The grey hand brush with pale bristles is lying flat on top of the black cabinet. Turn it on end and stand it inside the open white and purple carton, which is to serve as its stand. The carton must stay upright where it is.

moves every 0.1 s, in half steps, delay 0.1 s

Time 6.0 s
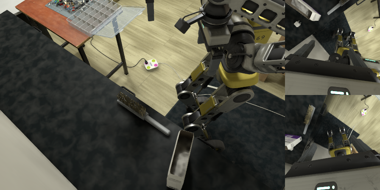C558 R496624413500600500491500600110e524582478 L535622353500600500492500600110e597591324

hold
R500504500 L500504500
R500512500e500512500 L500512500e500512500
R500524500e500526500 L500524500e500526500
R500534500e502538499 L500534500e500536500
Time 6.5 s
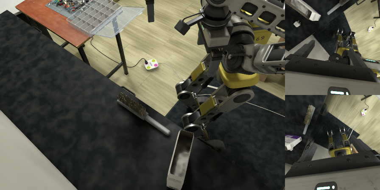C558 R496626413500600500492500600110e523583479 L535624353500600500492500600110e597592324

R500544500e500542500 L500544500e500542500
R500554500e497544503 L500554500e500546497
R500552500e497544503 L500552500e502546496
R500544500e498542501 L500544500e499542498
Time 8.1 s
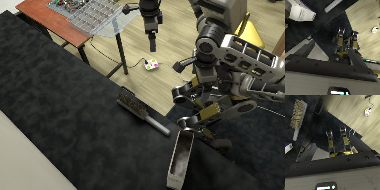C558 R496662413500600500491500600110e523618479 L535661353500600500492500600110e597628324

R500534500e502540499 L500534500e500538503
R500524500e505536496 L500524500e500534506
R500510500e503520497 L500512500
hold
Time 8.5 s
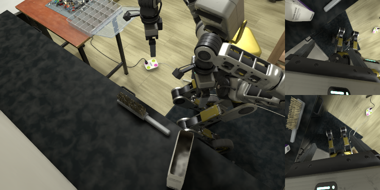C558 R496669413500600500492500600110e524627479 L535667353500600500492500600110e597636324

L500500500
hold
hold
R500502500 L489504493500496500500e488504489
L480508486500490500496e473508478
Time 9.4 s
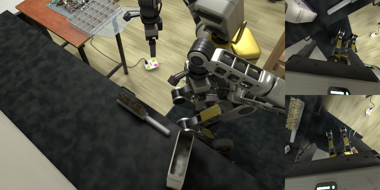C558 R496669413500600500492500600110e524628478 L530669350501600500478500598102e591638320

L480508488502464499500e490494501
L478508490502464499497e484500493
L481510490502464499500e485498497
L482510491500464497496e491494505
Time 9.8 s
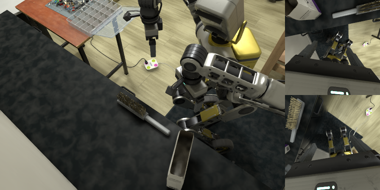C558 R496669413500600500491500600110e524627478 L526671347503600502453500588095e588636320

L482510491500462497500e488496502
L479510491503464497496e484502493
L481510493503464497500e485502494
L481510493502464499496e487500498
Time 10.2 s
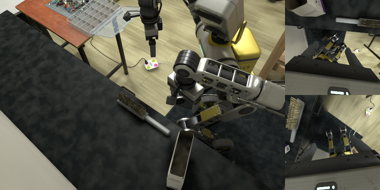C558 R496669413500600500491500600110e524627478 L522673345504600504431500572087e585636320

L482510494502464499500e490498498
L481510493503464500496e489502496
L482512494503464500500e490502498
L480512496502464499496e488504495
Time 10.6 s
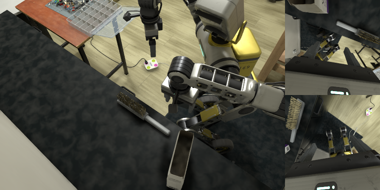C558 R496669413500600500491500600110e524627478 L518675344504600507414500551079e583636320

L482512497502464499500e485506489
L483512496504464499497e488510486
L483512496503464500500e492506494
L483512496503464500496
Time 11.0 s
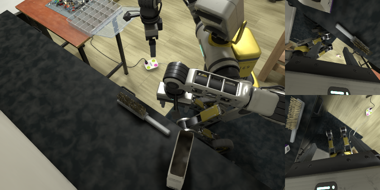C558 R496669413500600500491500600110e524627478 L514677343503599510403500526072e580637318

L482512497503464500500e495502497
L482512497503464500496e492508491
L485514497503464500500e495506494
L485514497503464500500
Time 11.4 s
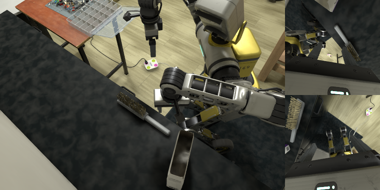C558 R496669413500600500491500600110e524628478 L510680342500599512400500498064e578638317

L486514499503464500500e499502496
L486514499503464500500e497510490
L486514499503464503500e499506493
L486514499503464503500e503500500
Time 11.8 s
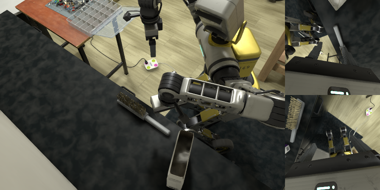C558 R496669413500600500491500600110e524628478 L507683342496599514404501471064e578639316

L486514499503464500500e500502497
L487516498503464500500e498510491
L489516499503464503500e502506493
L490516501503464503500
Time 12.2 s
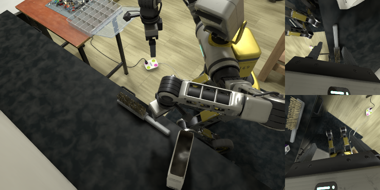C558 R496669413500600500491500600110e524628478 L504686341492599514416501446064e578640315

L490516501501468502500
L489518499501472502500
L488524502501480502500
L488530502501486502500e492508494
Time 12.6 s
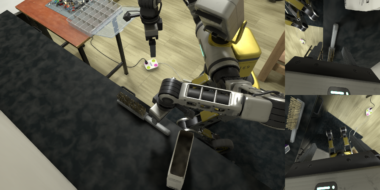C558 R496669413500600500491500600110e524627478 L501690342487598513431500428064e578639316

L491528502e490516485
L496520501e491516484
L498510501e495510491
Le497504497
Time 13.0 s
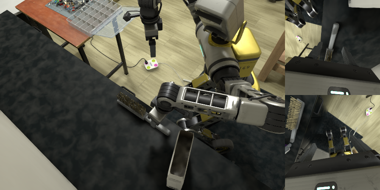C558 R496669413500600500491500600110e524627478 L500696342485598513436500423064e576641314

hold
hold
L497520503500500500497
L494542505500500500493
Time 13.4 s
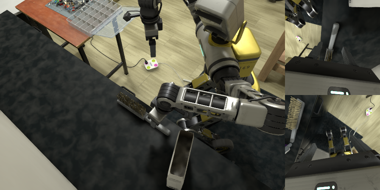C558 R496669413500600500491500600110e524627478 L499696342485598513436500423063e576641313

L490562506
L488574508500500500496
L489568509
L492552506500500500495
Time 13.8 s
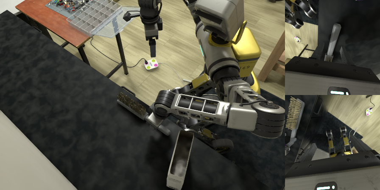C558 R496669413500600500491500600110e524627478 L497710344486598513436500423053e572643312

L495532504
L497520503
hold
L500502500
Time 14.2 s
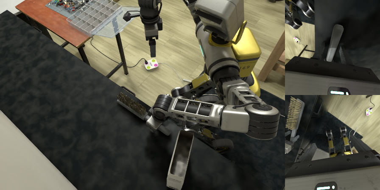C558 R496669413500600500491500600110e524627478 L496717344486598512436500423048e569644311

hold
L500502500500500500460
L500502500500500500460
L500502500500500500460
L500502500500500500479
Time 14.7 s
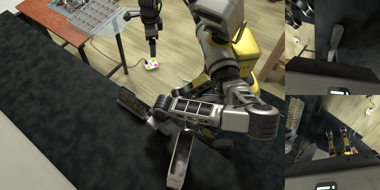C558 R496669413500600500491500600110e524627478 L496717344485598512436500423021e569644311

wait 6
L496488498496502495500
L492474494492504491500
L487462490488510486500
L484454487484518485500e464484520
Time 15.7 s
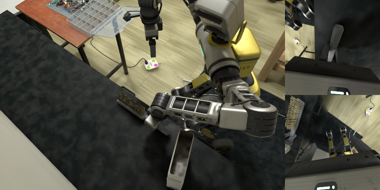C558 R496669413500600500491500600110e524627478 L495714344489599510435500424022e566642313

L484446485484524485500e462496511
L486442483483526486500e463504505
L484442482483526486500e461506504
L486444480480526486500e463498513
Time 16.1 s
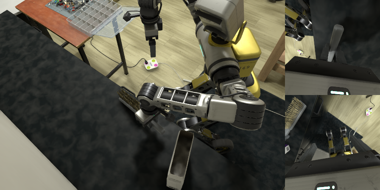C558 R496669413500600500491500600110e524627478 L492703341502600497423500436022e558640317

L486444478478526487500e467496517
L489444478477524488500e471492522
L489446478476522487500
L491446477474522488500
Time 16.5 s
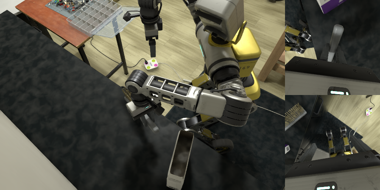C558 R496669413500600500492500600110e524628478 L490691336511597479412500452022e550639320

L491442477474524491500
L491438474478528493500
L490430469480530496500
L492422465483532496500e511490507
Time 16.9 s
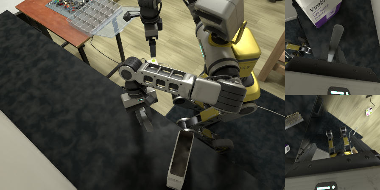C558 R496669413500600500491500600110e524628478 L488679330514590459405500469022e547634328

L492418462487534498500
L493418461490536501500
L496416461490536501500
L499416462490536501500
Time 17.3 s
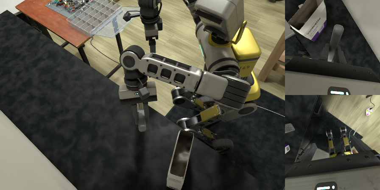C558 R496669413500600500491500600110e524627478 L486662322503585447400500495022e550632329

L500418460491538502500
L505420459491536502500
L509414455490530503500
L515408453484522506500
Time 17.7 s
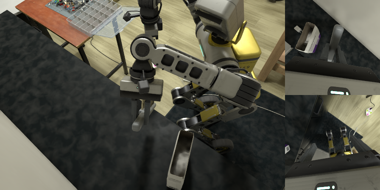C558 R496669413500600500491500600110e524627478 L486644314487581442402500522022e556630329

L525408450477512507500e522492505
L534412450469504510500e525494502
L536424456466500513500
L540438464465498511500
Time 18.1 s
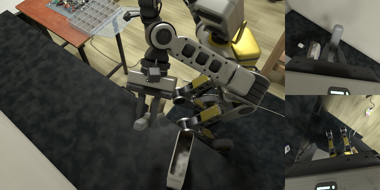C558 R496669413500600500492500600110e524628478 L491625303477569431405500532022e562629329

L542452472465498511500
L543464477465500511500
L544472481465500511500
L545478485468500512500
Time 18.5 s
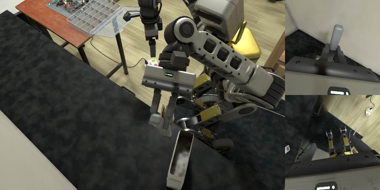C558 R496669413500600500491500600110e524628478 L500614296472545415405500532022e573629327

L543484489471500512500e549528471
L540490492474500509500e541528471
L532496494478500505500
L524496498484500506500
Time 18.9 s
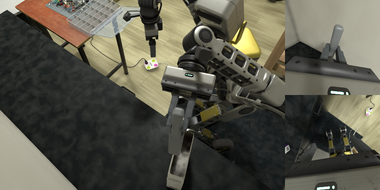C558 R496669413500600500491500600110e524627478 L509610293469522408405500532022e584635321

L518498500488498505500
L511500501493500504500
L506500500496500501500
hold
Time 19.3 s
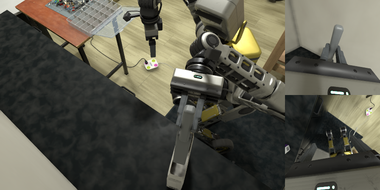C558 R496669413500600500491500600110e524627479 L513610293468512406405500532022e588638318

hold
L501504502
L501512502
L500520500
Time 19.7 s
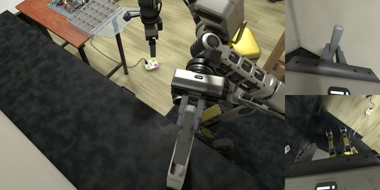C558 R496669413500600500491500600110e524627478 L514610293468511406405500532022e588639318

L500524500
L500526500
L500530500
L500540500
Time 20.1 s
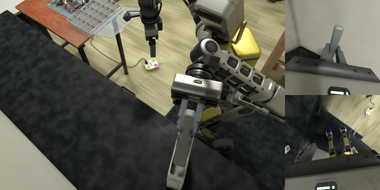C558 R496669413500600500491500600110e524627478 L514615293468511406405500532022e589641316

L501552502
L501568502e520518493
L500580500e528512502
L500584500e523510499
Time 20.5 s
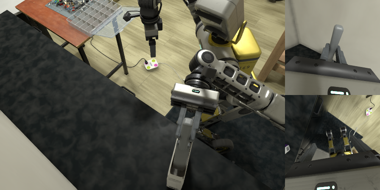C558 R496669413500600500492500600110e524628478 L514627293468511406405500532022e591645313

L500584500e518508500
L500586500e510512494
L501584502e507508496
L500574500e505498503
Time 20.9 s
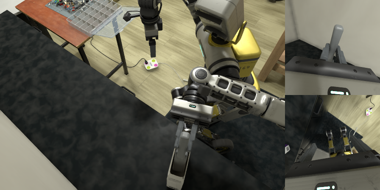C558 R496669413500600500491500600110e524628478 L513645293468511406405500532022e595648313

L501562502e501498502
L501548502
L500534500
L500520500
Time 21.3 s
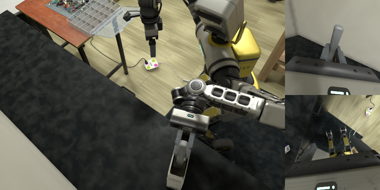C558 R496669413500600500491500600110e524628478 L514659293468511406405500532022e595648312

L500510500
L500506500
L500502500
hold
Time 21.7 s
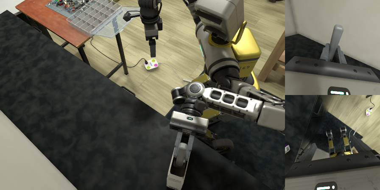C558 R496669413500600500491500600110e524628478 L514663293468511406405500532022e595649312

hold
L500502500500500500540
L500502500500500500540
L500500500500500500523
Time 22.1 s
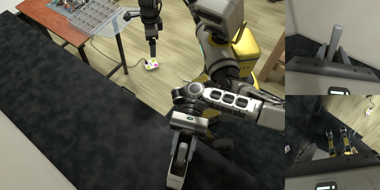C558 R496669413500600500491500600110e524628478 L514663293468511406405500532054e595648312

hold
L501498502
L502496506
L506488519
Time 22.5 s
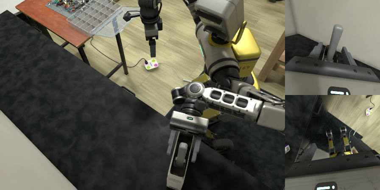C558 R496669413500600500491500600110e524628478 L514663293468511406405500532062e595649312

L510480531
L513466544
L518450553
L519440557
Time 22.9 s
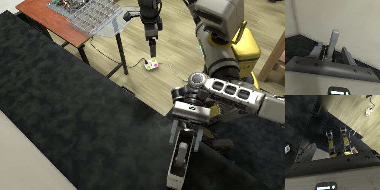C558 R496669413500600500491500600110e524628478 L516657301468511406405500532062e595645314

L518434555
L515436545
L511444535
L509458523
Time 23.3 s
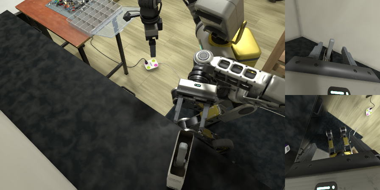C558 R496669413500600500491500600110e524628478 L520643312468511406405500532062e597638322

L504472515
L502484509
L500492503
L500498500
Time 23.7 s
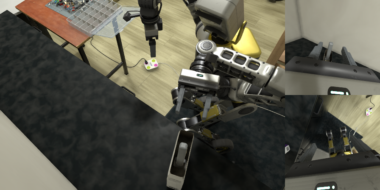C558 R496669413500600500491500600110e524628478 L521638315468511406405500532062e598636326

hold
hold
hold
hold
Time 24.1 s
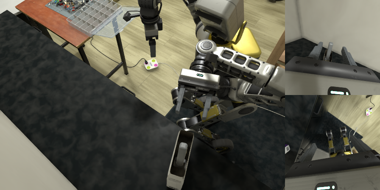C558 R496669413500600500491500600110e524628478 L521638315468511406405500532062e598635326

hold
hold
hold
hold
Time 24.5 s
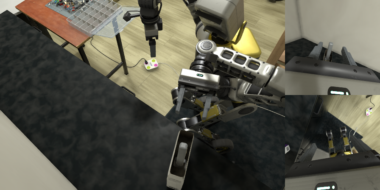C558 R496669413500600500491500600110e524628478 L521638315468511406405500532062e598635326

done
